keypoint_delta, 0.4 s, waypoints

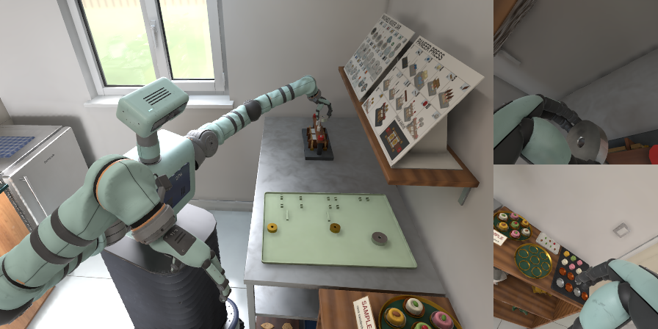R -96 437 306, 0 100 0, 89 0 -45, 81, tips 13 -10 103, 18 89 104, 3 90 105. L 345 676 1366, 0 100 -1, -91 0 -41, 44, tips 13 -11 105, 20 -68 106, 5 -68 105. Base. Camera 874, -2 57 82, 100 4 0

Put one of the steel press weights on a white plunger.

R500500500500500499500500499 L491508523512501511488500492t501482497i499510499m500508498 B500500500
